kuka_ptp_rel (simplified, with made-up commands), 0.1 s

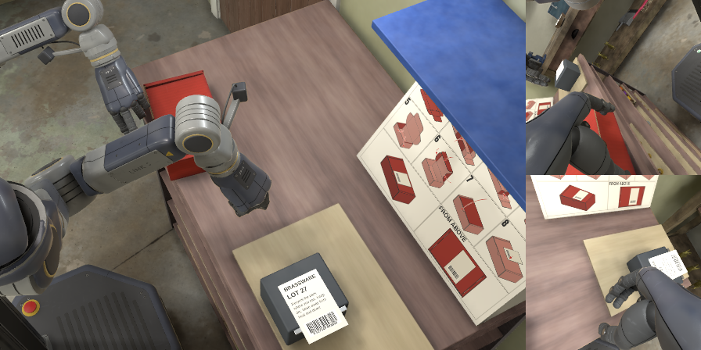R joints -66 48 63 110 -54 -105 31, 431 -108 918, -11 36 -93, 61 -71 -35, 29, tips 15 24 125, 23 68 126, 6 68 126, -10 40 66, -21 39 60. L joints 98 36 -96 116 75 -90 -84, 323 191 839, 22 -5 -97, 14 99 -2, 96, tips 15 12 123, 23 -102 126, 6 -106 125, -10 -40 66, -22 -39 60. Torso joints 558. Base. Camera 210 -648 1878, 24 48 -84, 90 -45 0

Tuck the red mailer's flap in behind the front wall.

R: PTP_REL {A1 4.32, A2 3.68, A3 3.05, A4 -0.68, A5 -1.99, A6 1.06, A7 -3.35}
R: GRIP(17.8)
R: SET_thumb({thumb_x 0.0, thumb_y 6.1, thumb_z -1.0})
R: SET_index({index_x 0.0, index_y -2.8, index_z 0.0})
R: SET_middle({middle_x 0.0, middle_y -2.6, middle_z -1.0})
R: SET_ring({ring_x 0.1, ring_y 0.2, ring_z -2.0})
R: SET_little({little_x 0.5, little_y 0.3, little_z -2.4})
L: PTP_REL {A1 -2.97, A2 -0.74, A3 1.60, A4 -1.97, A5 -1.00, A6 1.20, A7 0.14}
